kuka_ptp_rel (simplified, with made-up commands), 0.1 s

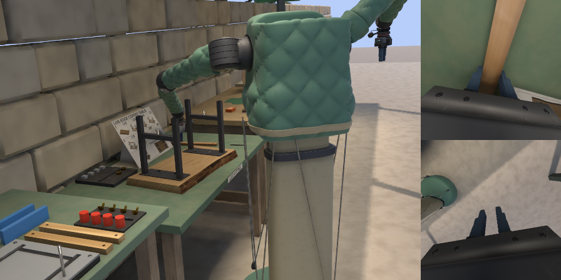R joints 3 132 -35 107 -50 56 136, 506 -770 1222, 0 0 -100, 55 -84 0, 22. L joints 74 26 -114 43 103 -59 -101, 981 349 734, 0 0 -100, -88 47 0, 35. Torso joints 798. Base. Camera -1693 669 1491, 95 -18 -27, -21 -98 -6

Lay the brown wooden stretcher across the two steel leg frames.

L: PTP_REL {A1 0.81, A2 0.82, A3 0.01, A4 1.67, A5 -0.46, A6 -0.34, A7 0.84}
L: GRIP(0.5)
